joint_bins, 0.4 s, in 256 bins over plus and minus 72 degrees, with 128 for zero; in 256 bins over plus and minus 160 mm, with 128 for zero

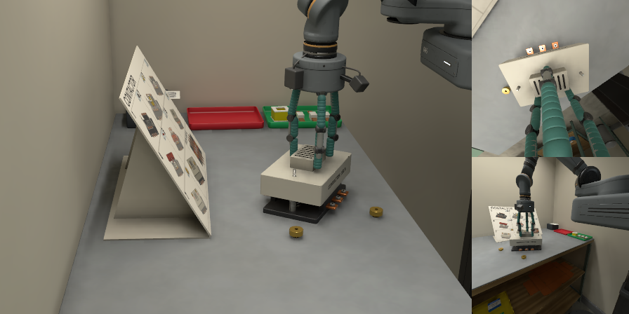R joints 10 -54 40 118 -7 26 39, 451 208 953, 0 0 -100, -1 -100 0, 68. Torso joints 877. Base. Camera 722 1446 1427, -9 -93 -36, -100 9 1

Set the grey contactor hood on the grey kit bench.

128 128 126 128 127 130 127 109 128 128 128 128
